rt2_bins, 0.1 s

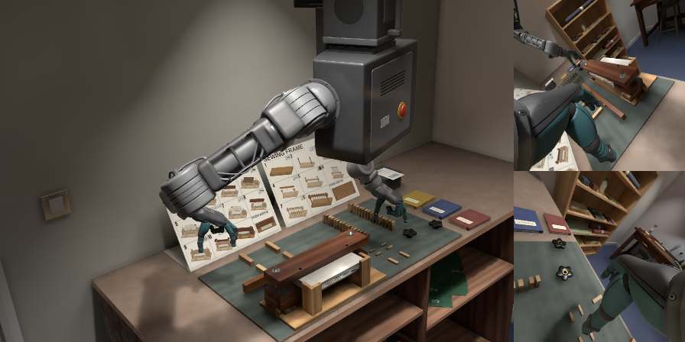R 37 -306 127, -1 1 -100, -95 -32 1, 62, tips 15 -6 125, 15 99 125, 6 44 74, -10 40 66. L 362 245 201, 0 0 -100, 58 81 0, 87, tips 15 4 124, 23 -97 126, 6 -98 125, -10 -40 66. Base. Camera -661 1316 1059, 57 -72 -39, -80 -60 -6

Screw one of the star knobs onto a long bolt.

0 123 109 125 128 128 128 90 128 128 128 128 128 128 128 128 128 128 128 128 128 128 128 128 128 128 25 128 128 128 128 128 128 128 128 128 128 128 128 128 128 128
